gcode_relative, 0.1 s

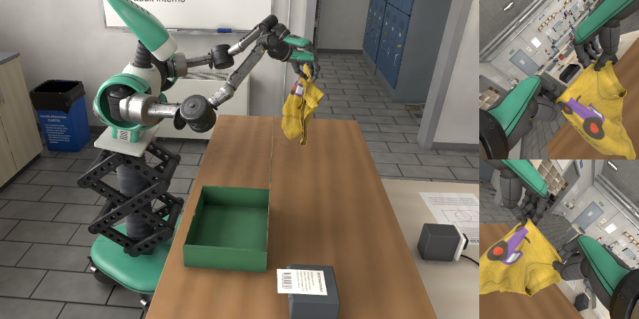R 701 -66 1155, 35 12 -93, 85 38 37, 0, tips 19 46 122, 21 61 127, 5 58 126, -12 50 121, -28 52 109. L 701 63 1162, 36 -12 -92, -84 38 -38, 0, tips 15 -48 120, 23 -59 126, 3 -57 125, -12 -50 121, -28 -52 109. Base. Camera 568 -1455 1597, -7 87 -49, 100 8 1

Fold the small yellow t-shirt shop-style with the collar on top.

T1 G91 G1 X14.7 Y0.0 Z-8.3 A0.0 B-0.5 C0.0 S0.0
T1 M100 (ring) 0.0 -0.9 0.0
T2 G91 G1 X14.3 Y0.1 Z-8.2 A-0.2 B-0.7 C-0.1 S0.0
